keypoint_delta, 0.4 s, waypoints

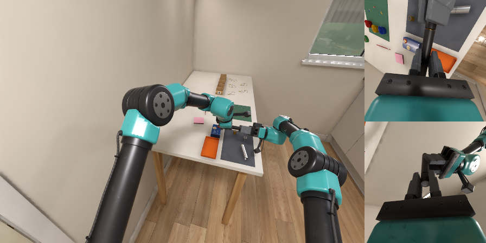R 325 539 671, -98 -13 15, -5 -55 -83, 19. L 248 520 677, 37 83 41, -19 50 -85, 19. Camera 717, 0 59 81, 100 0 0

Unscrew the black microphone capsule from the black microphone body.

R502500499501474489498527515 L500500500503491515496509484
